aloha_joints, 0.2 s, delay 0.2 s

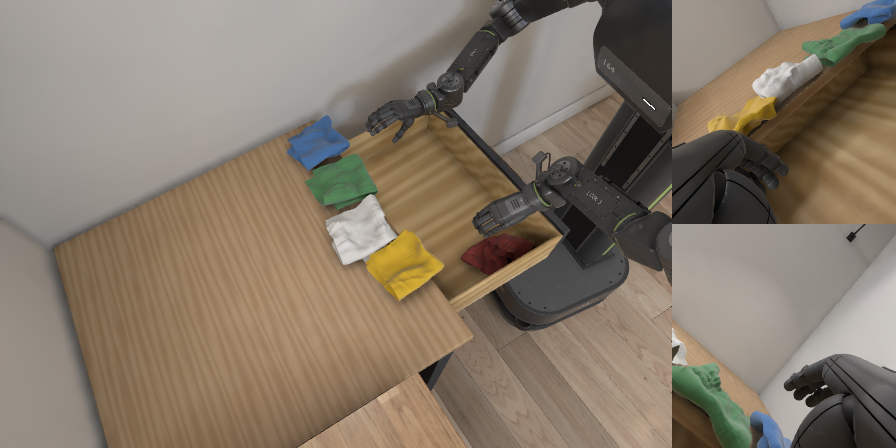R joints -2 45 -24 110 -48 -28 89, 539 -262 878, 74 4 -67, 67 4 74, 81, tips 13 -10 103, 18 89 104, 4 89 105, -10 90 102, -23 87 86. L joints 89 32 -128 128 17 -66 123, 416 52 856, 5 -19 -98, -99 9 -6, 51, tips 13 -12 105, 18 -79 106, 4 -73 105, -11 -74 102, -23 -75 92. Torso joints 734. Base. Camera 873 429 1802, -11 -48 -87, -92 38 -9
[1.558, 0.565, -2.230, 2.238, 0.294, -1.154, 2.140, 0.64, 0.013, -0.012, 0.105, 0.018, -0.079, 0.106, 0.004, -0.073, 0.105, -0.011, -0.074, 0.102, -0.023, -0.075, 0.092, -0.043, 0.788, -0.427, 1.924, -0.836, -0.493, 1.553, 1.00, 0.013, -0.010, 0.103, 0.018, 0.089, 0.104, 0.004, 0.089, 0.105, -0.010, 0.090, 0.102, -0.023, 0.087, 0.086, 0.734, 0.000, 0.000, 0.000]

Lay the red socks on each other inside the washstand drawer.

[1.458, 0.535, -2.290, 2.154, 0.255, -1.217, 2.020, 0.58, 0.013, -0.012, 0.105, 0.017, -0.074, 0.106, 0.004, -0.070, 0.105, -0.011, -0.071, 0.102, -0.023, -0.072, 0.092, -0.044, 0.787, -0.426, 1.923, -0.838, -0.492, 1.555, 1.00, 0.013, -0.010, 0.103, 0.018, 0.089, 0.104, 0.004, 0.089, 0.105, -0.010, 0.091, 0.102, -0.024, 0.087, 0.086, 0.734, 0.000, 0.000, 0.000]
